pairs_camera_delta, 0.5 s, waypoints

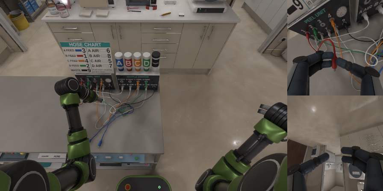R 582 72 631, 32 -8 94, -91 -30 29, 26, tips 0 -22 130, 12 21 130, -12 21 130. L -297 1 823, -14 1 99, 86 49 12, 4, tips 0 10 126, 12 -11 131, -12 -12 131. Base. Head 0 54. Camera 1665, 0 -58 -81

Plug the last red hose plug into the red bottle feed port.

R: position x=+0 y=+0 z=+0 grip=+1 thumb thumb_x=+0 thumb_y=+0 thumb_z=+0 index index_x=+0 index_y=+1 index_z=+0 middle middle_x=+0 middle_y=+0 middle_z=+0 | L: position x=+39 y=-13 z=+9 rotation rx=+7.0 ry=-3.5 rz=+39.9 grip=-4 thumb thumb_x=+0 thumb_y=-16 thumb_z=-11 index index_x=+0 index_y=+15 index_z=-9 middle middle_x=+0 middle_y=+16 middle_z=-10 | head pan=+0.2 tilt=+0.0
